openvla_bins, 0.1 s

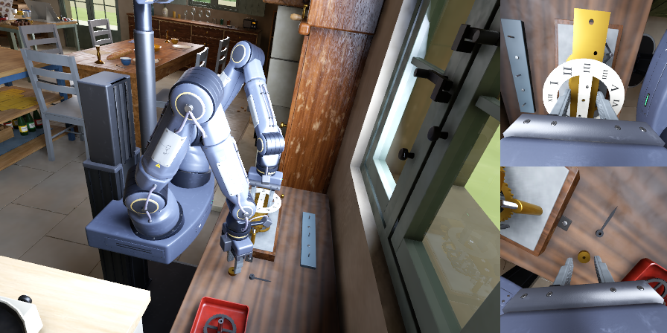R -48 289 908, -11 86 50, 45 49 -75, 40. L 38 122 1058, -11 86 50, -98 -19 10, 48. Base. Camera 750, 12 -86 -50

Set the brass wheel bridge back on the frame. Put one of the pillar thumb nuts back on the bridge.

128 128 128 128 128 128 93 128 130 129 128 128 128 88 128 128 128
